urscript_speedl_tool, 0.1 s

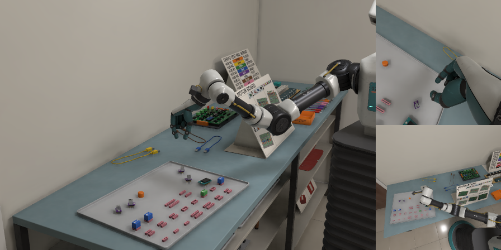R -26 548 1531, -5 98 -20, -88 5 47, 9, tips 15 29 124, 15 64 126, 6 43 74, -10 40 66, -22 39 59. Base. Camera 722, 0 31 95, 100 0 0

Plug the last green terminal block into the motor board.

speedl(in_tool([0.068, -0.165, 0.158, -0.18, 0.16, 0.12]), a=5)
rq_move(231)
set_thumb([0.000, 0.000, 0.000])
set_index([0.000, 0.000, 0.000])
set_middle([0.000, 0.000, 0.000])
set_ring([0.000, 0.000, 0.000])
set_little([0.000, 0.000, 0.000])
set_base([0.000, 0.000, 0.00])
